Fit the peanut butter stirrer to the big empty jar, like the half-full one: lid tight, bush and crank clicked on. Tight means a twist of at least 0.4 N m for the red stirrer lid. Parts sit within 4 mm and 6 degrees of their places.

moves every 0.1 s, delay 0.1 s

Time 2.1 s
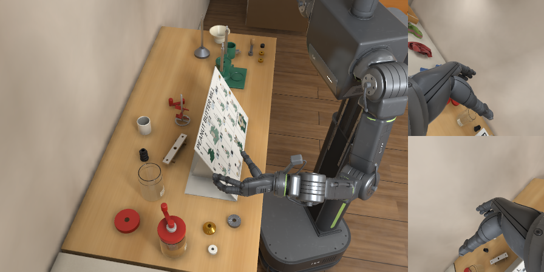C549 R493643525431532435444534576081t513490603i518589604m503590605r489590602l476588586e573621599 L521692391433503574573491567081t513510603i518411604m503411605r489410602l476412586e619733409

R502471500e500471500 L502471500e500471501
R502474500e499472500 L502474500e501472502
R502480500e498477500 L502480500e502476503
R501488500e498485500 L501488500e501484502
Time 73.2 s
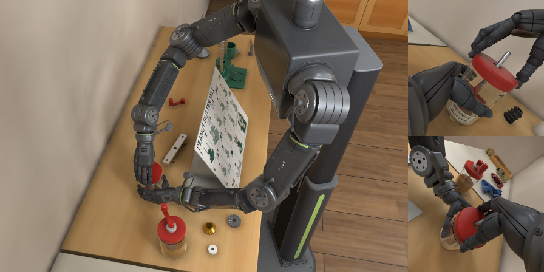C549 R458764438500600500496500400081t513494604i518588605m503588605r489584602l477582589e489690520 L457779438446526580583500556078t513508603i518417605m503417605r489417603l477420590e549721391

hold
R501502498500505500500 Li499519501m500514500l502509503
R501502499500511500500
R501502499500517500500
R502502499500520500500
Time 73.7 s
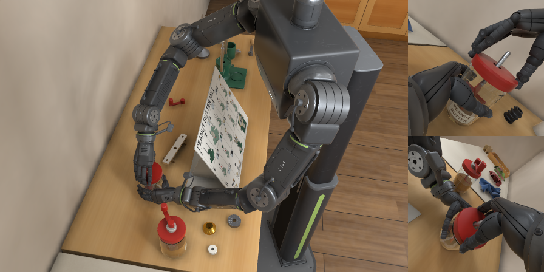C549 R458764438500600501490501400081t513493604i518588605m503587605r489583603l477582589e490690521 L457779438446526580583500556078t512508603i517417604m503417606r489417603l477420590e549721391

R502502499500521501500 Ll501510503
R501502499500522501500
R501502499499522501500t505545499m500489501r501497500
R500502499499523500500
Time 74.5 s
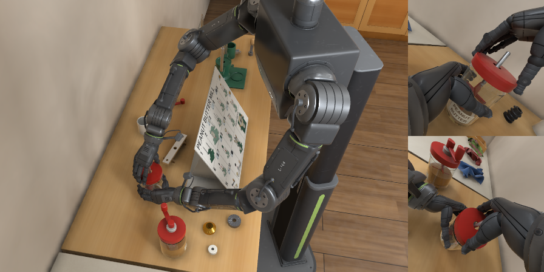C549 R459764437500600500448500415081t509493604i519586605m504588605r490585602l477582589e496697523 L457779438447526580583500555078t512508603i517417604m503417606r489417603l477420590e549720391

R499502500500513501500
R499502500500511501500t513547498i496480503
R499502500500510501500
R501500500500500500500 L501499500500500500500
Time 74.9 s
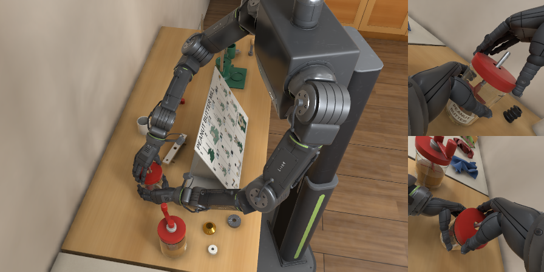C549 R459764437500600501437500422081t510493604i518587605m504588605r490585602l477582589e499700523 L457779438447526581584500555078t512508603i517417604m503417606r489417603l477420590e548720390

Rt513546498m498489501r499495501
R500500500
hold
hold
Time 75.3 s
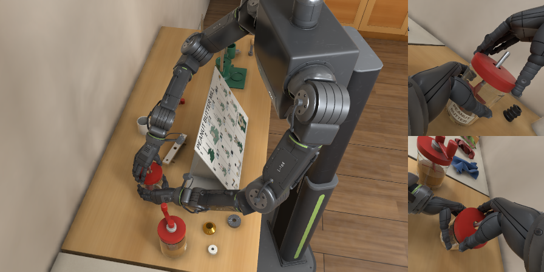C549 R459764437500600501439501420081t515494605i517588605m503588605r489584603l477582589e499700523 L457779438448526581584500553078t512508603i517417604m503417606r489417603l477420590e548720389

R501499500500500500500t507545498i498478504
L500500501
Lt501463500r500510501
hold
R501499500500500500500t505545498m500489500r501496501
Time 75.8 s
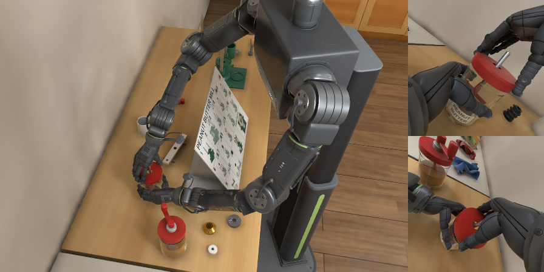C549 R459763437501600501441501420081t515494605i517588605m502588605r489584603l477582589e498699523 L457779438448526581584500554078t512508603i517417604m503417606r489417603l477420590e548720390

hold
hold
hold
hold
R501500500499502501500t502525502i499488503m500494500r501498500 Lt499479502i500511501m500508500r500505501l501505502
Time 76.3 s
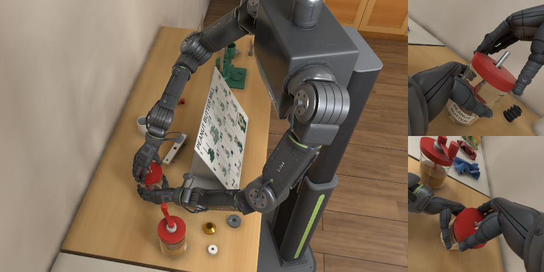C549 R459763437501600501441501419081t515495605i517588605m502588605r489584603l477582589e498699523 L457779438448526581584501554078t513508603i517417604m503417606r489417603l477420590e548720390

R501501500497503501500t500502500i500499500m500499500r500499500 L501499500500498500500t500498500i500501500m500501500r500501500l500501500
R501501500495502501500t501499500i500501500m500501500r500501500 Lt500501500i500499500m500499500r500499500l500499500
R501500501494500501500t502500500i500502499m500502500r500502500l500502499 L501499500500497501500t500502500i500499500m500499500r500499500l500498499
R501499501493499500500t502501500i500503499m500503499r500503500 Lt500501500i500499500m500498500r500498500
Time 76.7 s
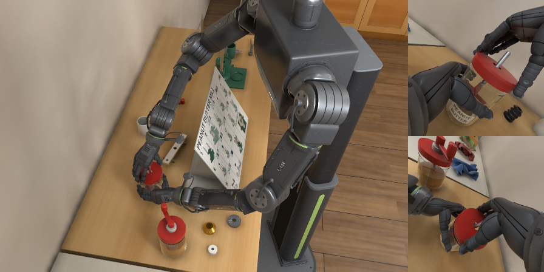C549 R459764437500600498440498420081t513491604i517589604m502589605r489585603l477582589e499700524 L457779438447526581584501555081t512511603i517415604m503416606r489416603l477419590e549720390

R501498501492498500500t501500500i499504498m500503499r500503500l500503498 L501499500499497502500t501500500i500498500m500498500r500497500l500498499
R501491501491497500500t500494497i500510495m500505497r500507497l500507496 Lt501503499i500492498m500492498r500492498l500493496
R501481500491497500500t499492496i501505497m501504498r500507497 L502499499499498502500t500509495i500486494m500487494r500487494l499486491
R502469495491496500500t499495497i501503498 L506496493499498502500t499509494i500490495m500490495r501490495
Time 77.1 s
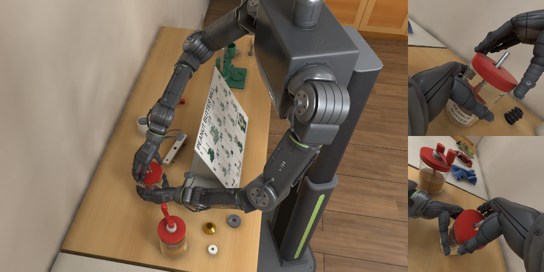C549 R459762437501599489442491419081t514488602i517593603m502593603r489591601l477587586e500699526 L457779438444526579582503557081t513515602i517409603m503410605r489410602l478416588e549721391

R503463490492496500500l500503498 L510494487499498502500t500504497i500496498
R503470489r501501499l499503498e487483505 L510494487t501499500l499495496
R503482492497499500500t499500500e483480502 L507496491
Rt500499500e480476500 Li501501500
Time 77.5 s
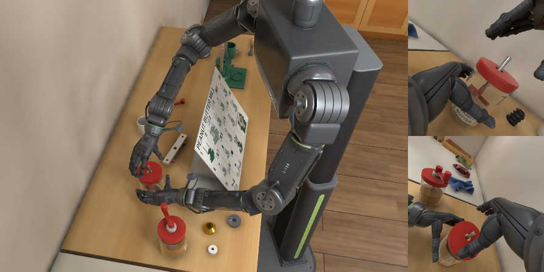C549 R459752434501598481445485418081t513485600i517591603m503595602r489595600l476592583e498696530 L459778435443526578581505558081t513520598i517402599m503402600r490402597l477406582e553721389

R503495495499500500500t500498499i500495502m500496502r500496502l500493504e481478497 L504497495500499500500t500499500
R507488481497498499500t500504502i500489502m500490503r500491503l501489507 L512492484500499501500
R515480465496496499500t499510504i501488501m500488502r500489502l501490506 L523486473499498501500
R526477453497495499500t500511504i501488500m500489501r500490501 L535483470499498502500
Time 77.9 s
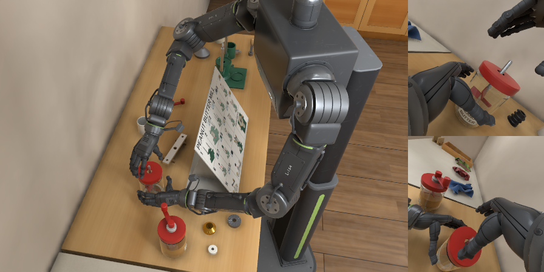C549 R460750431501598479446483418081t513486601i517582606m503588605r490588602l477585588e492689529 L461777432442526577581505559081t513518599i518403599m503402600r490402597l476406581e556722387

R536479448499493499500t500509502i500491499m500489500r500489500l500495502 L545484476499498502500
R545483448501492498500t500507501i500495500m500488500r500488500l500491503 L554488487499496502500l500499499
R551485451503491498500t500506500i500497500m500495500r500495500l500497501 L559493493498493502500
R554487453504490498500t500509500m500495500r500496500l500496501e495504457 L562496490497488501500
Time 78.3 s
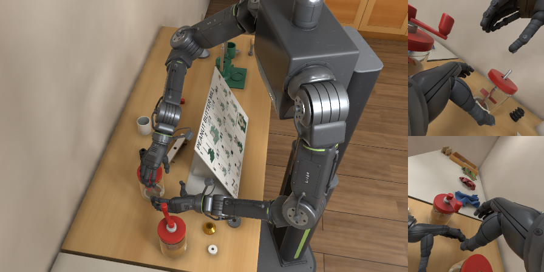C549 R471743414505597478452483414063t513498604i518572605m503573605r490574602l477576591e490691519 L475772424439527575578507562081t513518598i518403599m503402600r490402597l477406581e572721379

R555488454505490499500t500503500i500498500m500499500 L563499481496484501500
R554490452505491500500t500514501i500492500m500495500 L563500471495481500500
R553495452505493501500t500503500i500500501m500499500r500499500l500499500 L563502465495478499500
R549505453505494503500t500508500i500498500m500498500 L562502461494477499500
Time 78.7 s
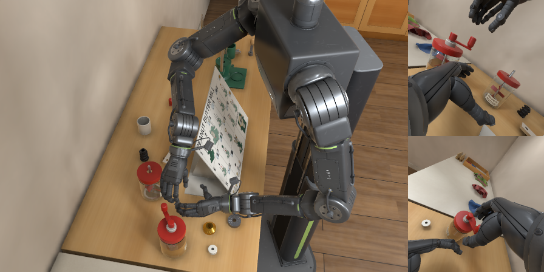C549 R489740399508598484461489409048t513508605i518567605m503570605r490572602l477573592e489693505 L494772418427530562567510573081t513518598i518403599m503402600r490402597l477406581e592719382

R544517459505495504500t500499499i500504500m500501500 L562502460494476499500
R536533467505496504500 L560500460494477499500
R528547475505497504500 L556497460496478500500e536479506
R523559482505497504500 L548488459501482503500e529478495
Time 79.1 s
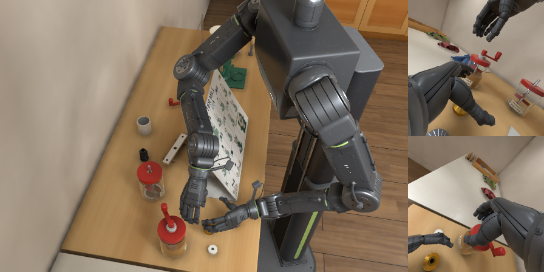C549 R502747386505599491466493406049t513509604i518570606m503570605r490572602l477573592e494697488 L513772404415535540547514587081t513518598i518403599m503402600r490402597l477406581e609712387

R520564486505497504500 L538478457506487507500e524477482
R518565488504497503500 L526466455511493512500
R517561490504497503500 L517458454514498515500
R513549493503497503500 L510453454516501517500
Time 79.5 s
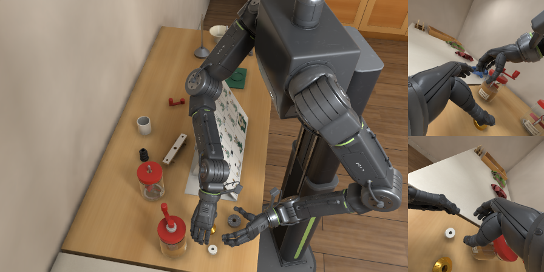C549 R508767381502600497470497405050t513508604i518571606m503570605r490571602l477573592e504702478 L525765389408526530534511593081t513518598i518403599m503402600r490402597l477406581e618705383

R509535496502498502500e519505481 L504452457516504516500
R505520499e509501488 L493455465513507512500
Re503499494 L481459474509511507500
R500502501500500500500 L467466483503516502500
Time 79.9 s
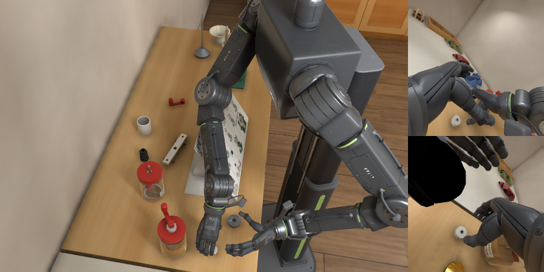C549 R511778379500600500472499404050t513508604i518571606m503570605r490571602l477573592e511705471 L526750376408507537538502593081t513518598i518403599m503402600r490402597l477405581e620695367

L458470491498519498500
L451474495495522495500
L449475497494523493500
L448475498493523492500
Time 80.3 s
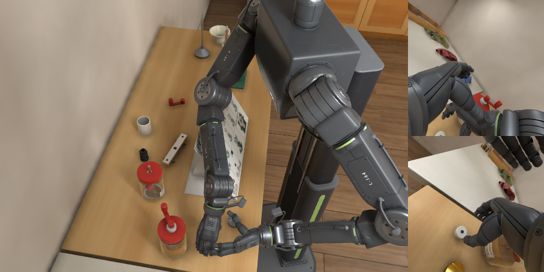C549 R511778379500600500472500404050t513508604i518571606m503570605r490571602l477573592e511704471 L515741373416508553553501585081t513518598i518403599m503402600r490402597l477405581e614690354

L448475498493523492500
L450476499493523492500
L454478499493521493500
L463483499494516494500
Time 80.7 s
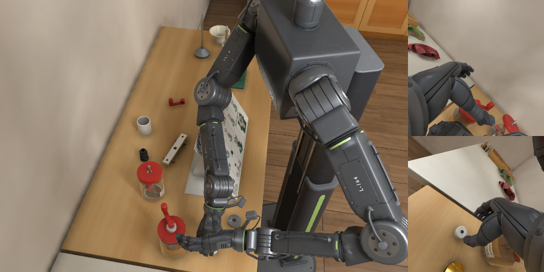C549 R511778379500600500472500404050t513508604i518571606m503570605r490571602l477573592e511704471 L496733373436520574576501565081t513518598i518403599m503402600r490402597l477405581e601685340

L474487499495511496500
L486492499497506498500
hold
hold
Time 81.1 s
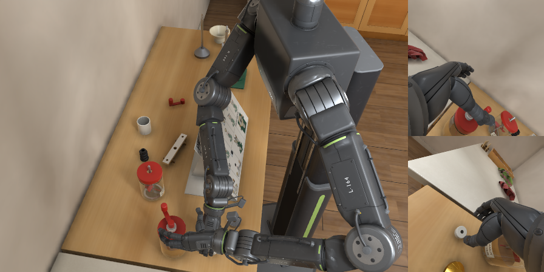C549 R511778379500600500472500404050t513508604i518571606m503570605r490571602l477573592e511704471 L488730373447526580583500555081t513518598i518403599m503402600r490402597l477405581e590680332

hold
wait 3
L501499502
L501499503
R500499502
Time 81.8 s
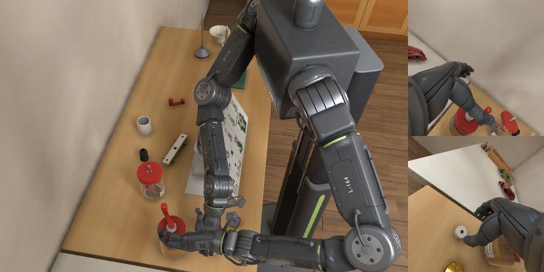C549 R511778379500600500472500404050t513508604i518571606m503570605r490571602l477573592e511704471 L488730372447526581583500555081t513518598i518403599m503402600r490402597l477405581e589679332

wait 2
R501499501
hold
R501500501t500503500i500497500m500497500r500497500l500497500
R501501501t500506500i500498500m500499500 L501499501
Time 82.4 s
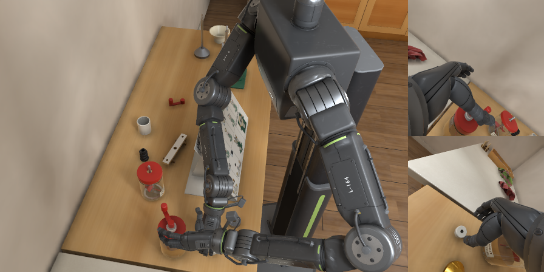C549 R511778379500600500472500404050t513508604i518571606m503570605r490571602l477573592e511704471 L488730373447526581583500555081t513518598i518403599m503402600r490402597l477405581e590679332

R501502502t500501500i500500499r500499500l500499500
R501502502t500500501i500499500m500499500r500499500l500499500
Rt500499500
R501500501
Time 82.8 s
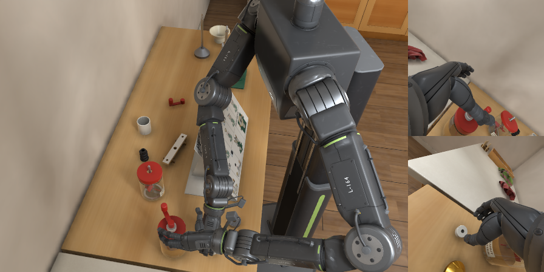C549 R511779380500600500472500404046t513511605i518569605m503569605r490569602l477570592e511705471 L488730373447526581583500555081t513518598i518403599m503402600r490402597l477405581e590679332

Ri500499500
hold
Rt500501500i500499500m500499500r500499500l500499500 Lm500501500r500501501l500502502
R500494504t500504500i500498500e499503506 L503499502499502500500t499494504i500506504m500506504r500506504l500511507
R499486508499501500500t500501500i500499500e497506515 L507499504496503500500t499489506i500511506m500511505r500512505l500514509
R497472515497502499500m500499500e495511529 L513498506492506500500t500490505i500512505m500511504r500513503
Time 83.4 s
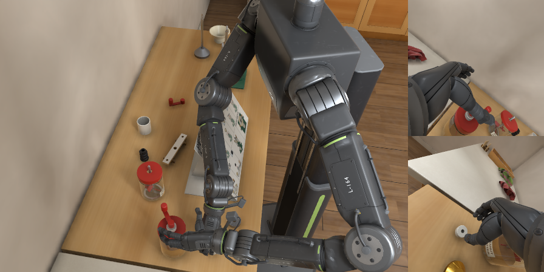C549 R511778380500600500472500404041t513513604i518567605m503567605r490568602l477569592e511705471 L488730373447526581584500554081t513516601i518405601m503405603r490405600l477412586e589679332

R494458522496502499500e490510540 L520497508488509500500t500489503i500513503m500512502r500512501
R492446529494503498500e484505547 L526497510484512501500t500490501i500510501m500512500r500511500l500504502
R490439532494504498500 L530497511482514501500t500489501i500511500m500512500r500512500l500508502
R489436534494504498500 L530498512481515501500t500492500i500509500m500510500r500506500l500504501
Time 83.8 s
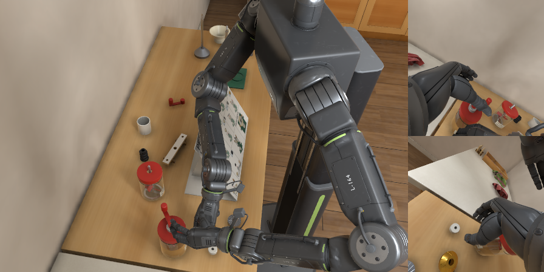C549 R509765386501600495469496405042t513512604i518567605m503567605r490568602l477569592e508708482 L494729375455537581589507546069t512503605i518422606m503422605r490422602l477421590e590673330

R488436535494504497500 L529499512480515500500t500495499i500503500m500505500r500505500l500504501
R484443538495504495500 L525504511480515500500t500496499i500503500m500503500
R477453542497504492500 L521510510480515500500t500499500i500504500m500503500
R468468547499503489500e475477547 L515517508481515501500t500503500i500499500m500501500
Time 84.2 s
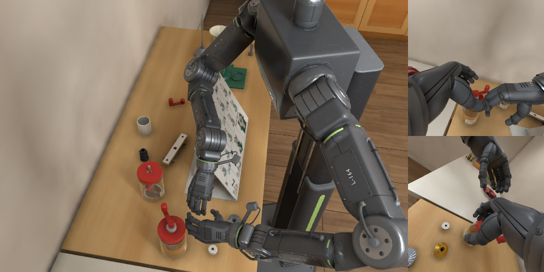C549 R505746397505599488464491407042t513512604i518567605m503567605r490568602l477569592e502706497 L504731378468555577595516528053t512494605i518428606m503429605r490428602l477427592e588662326

R459481551501502486500 L509524505481515501500t500498500i500500499
R453490555502502484500 L505528504480515501500t500498500
R450494556503502483500 L504530504480515500500i500501500
R451497557502503483500 L504530504480515500500t500498500
